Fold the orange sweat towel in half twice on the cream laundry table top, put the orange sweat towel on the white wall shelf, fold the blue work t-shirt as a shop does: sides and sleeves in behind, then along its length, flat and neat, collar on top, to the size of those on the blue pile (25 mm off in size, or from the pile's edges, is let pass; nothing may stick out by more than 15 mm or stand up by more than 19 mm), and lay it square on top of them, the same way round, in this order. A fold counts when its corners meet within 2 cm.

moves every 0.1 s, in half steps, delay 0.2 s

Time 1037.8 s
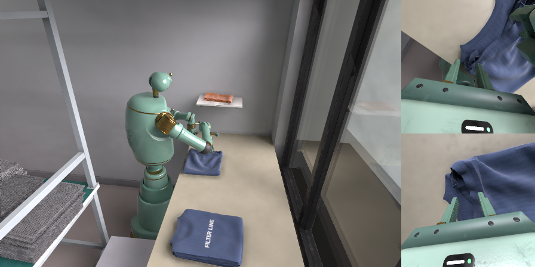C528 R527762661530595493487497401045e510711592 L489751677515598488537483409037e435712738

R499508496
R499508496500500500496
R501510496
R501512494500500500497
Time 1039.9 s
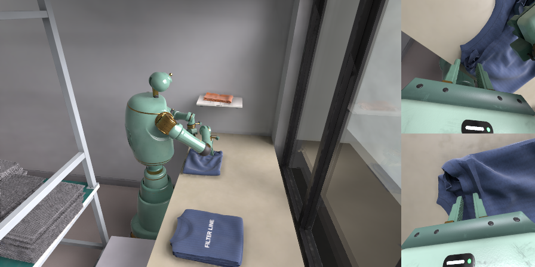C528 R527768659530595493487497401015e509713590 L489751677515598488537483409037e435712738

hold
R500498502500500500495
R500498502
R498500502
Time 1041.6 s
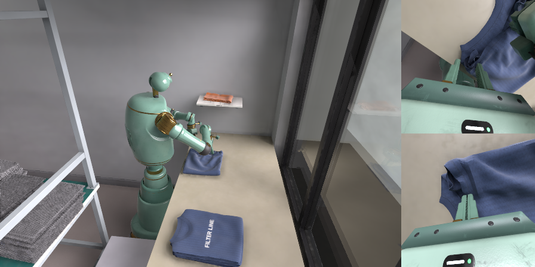C528 R527767660529595493487497401002e509713592 L489751677515598488537483409037e435712738

R499492508
R499494510
R499496510
R497496508
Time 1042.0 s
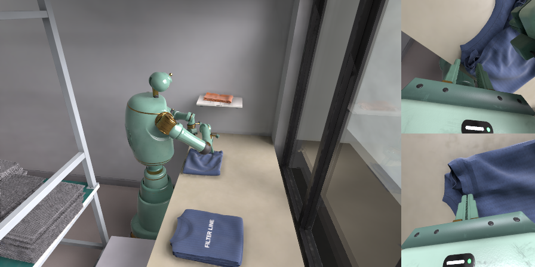C528 R527765662530595493487497401002e509712594 L489751677515598488537483409037e435712738

R497496508
R497498508
hold
hold
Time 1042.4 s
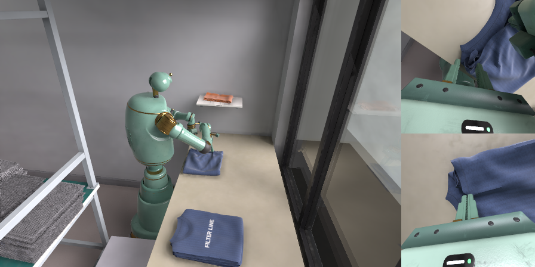C528 R527765665530595493487497401002e509712596 L489751677515598488537483409037e435712738

hold
R500500500
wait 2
R500498500 L498502498500504498500
L497504496497508496500
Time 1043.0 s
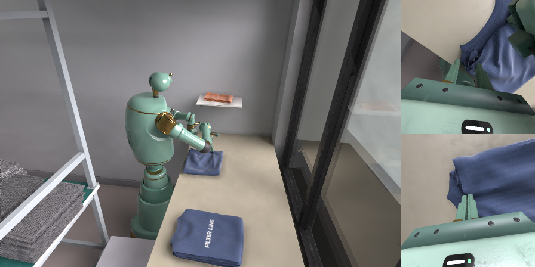C528 R527765665530595493487497401002e509712596 L489751677515598488537483409037e435712738

L495508493497512494500
L495510493495516491500
L493512491494520489500
L493514491494520489497
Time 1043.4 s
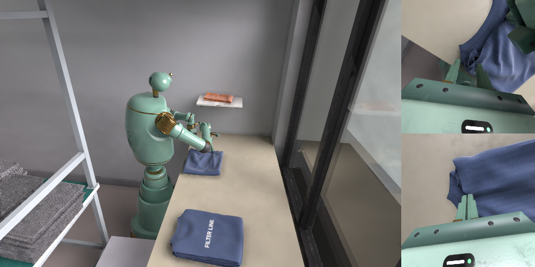C528 R527765665530595493487497401002e509712596 L489752676517597485529480407037e432715738

L493514491492520489500
L493512491492522489500
L493512491492522489500
L493512491492520489500
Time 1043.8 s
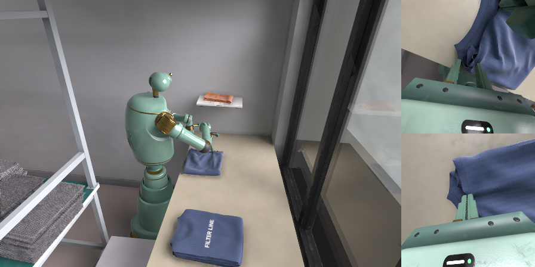C528 R527765665530595493487497401002e509712596 L487755674522595477513473404034e425717738

L493512491495518491500
L493510493495514493500
L495506495497510494500
L497504496497506496500
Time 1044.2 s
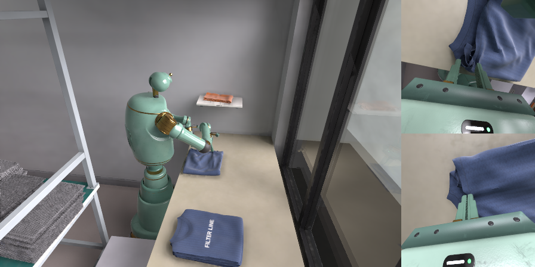C528 R527765665530595493487497401002e509712596 L486758672525592469497469405034e420719739

L498502498
hold
hold
L500500498502500500503
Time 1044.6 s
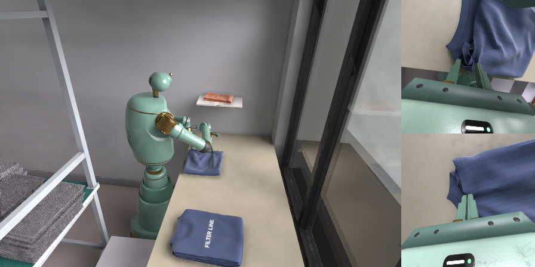C528 R527765665530595493487497401002e509712596 L485759671526591466492467406034e419719739

L499502496504498499514
L499506496504496499500
L499508494506496501514
L499510494508494501500e506512483
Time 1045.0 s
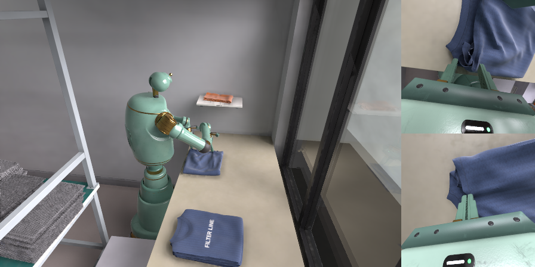C528 R527765665530595493487497401002e509712596 L485759671526591468493469405048e419719738

L499510496508494501500e502514484
L497512496506496501500
L497512496504498499500
L500514498504498499500
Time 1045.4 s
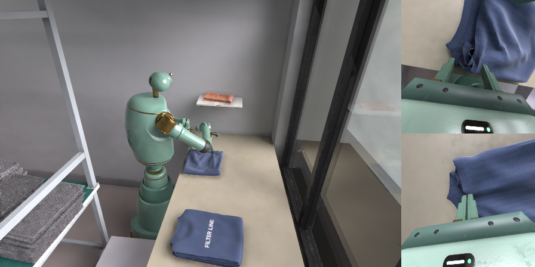C528 R527765665530595493487497401002e509712596 L485762670527593474497474403062e420722735

L500514498504498499500
L500512498
L500510500502500500500
L500508500502500500500
